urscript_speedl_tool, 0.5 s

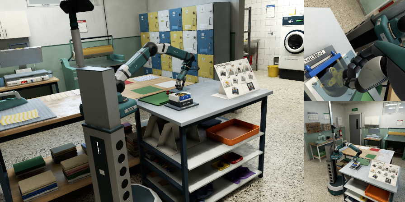R 180 479 1849, -10 98 18, -68 6 -73, 22, tips 15 28 124, 24 64 125, 6 65 125. Base. Camera 624, -2 29 96, 100 8 0

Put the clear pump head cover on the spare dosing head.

speedl(in_tool([-0.002, -0.002, 0.018, -0.07, 0.08, 0.12]), a=5)
rq_move(236)
set_thumb([0.000, 0.000, 0.000])
set_index([0.000, 0.000, 0.000])
set_middle([0.000, 0.000, 0.000])
set_base([0.000, 0.000, 0.000])
